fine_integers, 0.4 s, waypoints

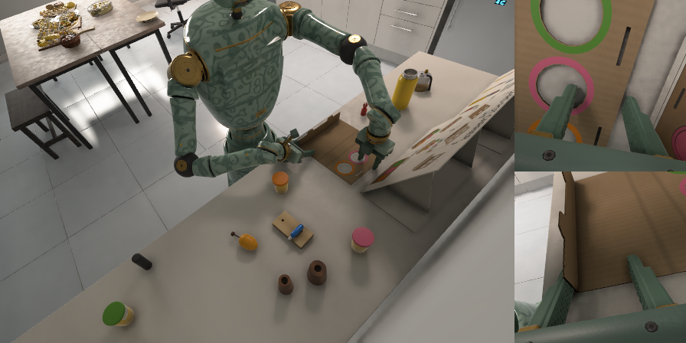R 439 -8 17, 1 85 -52, 100 -2 -1, 58. L 644 96 17, -1 0 -100, 100 -2 -1, 50. Base. Camera 919 -502 762, -55 30 -78, 62 77 -14
43889,-803,1658,-16228,-15785,-8953,5797,64405,9648,1704,-22424,-21902,206,5007,0,0,0

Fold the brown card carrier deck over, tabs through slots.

43976,-928,859,-16595,-15745,-8590,5736,63967,9743,1904,-22425,-21888,114,5007,-9,64,-1
